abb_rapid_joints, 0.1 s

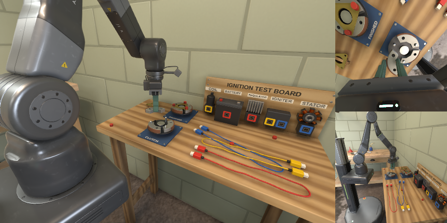R joints -19 31 110 1 39 60, 431 58 96, 0 1 -100, -67 -74 -1, 27. Torso joints 475. Camera 39 -382 354, 66 62 -43, 69 -72 1
MoveAbsJ [-18.6,31.0,109.5,0.9,39.3,59.8], vmax, fine, tool0;
g_MoveTo 26.9;
Set_torso [475.1];

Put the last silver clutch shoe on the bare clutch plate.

MoveAbsJ [-15.9,32.6,108.6,0.3,38.5,57.6], vmax, fine, tool0;
g_MoveTo 0.3;
